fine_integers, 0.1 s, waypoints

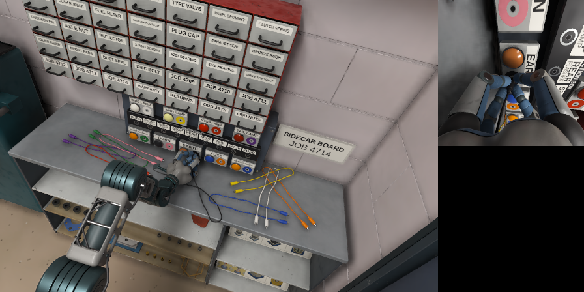R 863 8 752, 98 -14 -12, -2 -70 71, 6, tips 0 -13 155, 20 0 158, 0 12 155, -22 0 159. Base. Camera 87 -231 1644, 70 12 -70, 31 -94 14
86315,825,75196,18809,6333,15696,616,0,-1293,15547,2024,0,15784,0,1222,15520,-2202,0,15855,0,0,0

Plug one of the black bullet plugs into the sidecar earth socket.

87517,1007,75396,18835,6346,15721,0,0,1328,13828,1990,0,15770,0,-2673,12196,-2163,0,15841,-32,0,-1
